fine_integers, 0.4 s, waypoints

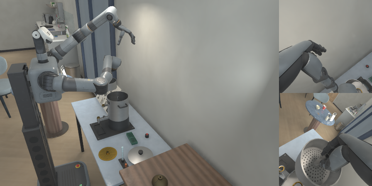R 507 94 441, 0 1 -100, -30 95 1, 8, tips 17 31 123, 25 59 125, 6 53 124, -14 43 57. L 632 -24 779, 0 0 -100, -100 0 0, 96, tips 17 13 122, 29 -106 123, 6 -107 125, -18 -107 121. Base. Camera 174 -1391 1115, 34 82 -46, 93 -38 2
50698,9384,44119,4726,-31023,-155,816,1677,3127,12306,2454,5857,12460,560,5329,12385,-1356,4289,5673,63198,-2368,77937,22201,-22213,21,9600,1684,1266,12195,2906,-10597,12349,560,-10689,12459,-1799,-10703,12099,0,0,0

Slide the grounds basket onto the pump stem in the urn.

56426,4065,41850,6243,-30706,-73,0,1771,4470,11889,2356,4886,12087,560,4856,12161,-1349,4314,5678,63173,-2375,77946,22201,-22215,15,9600,1685,1263,12196,2906,-10597,12349,560,-10689,12459,-1799,-10703,12099,19,0,0
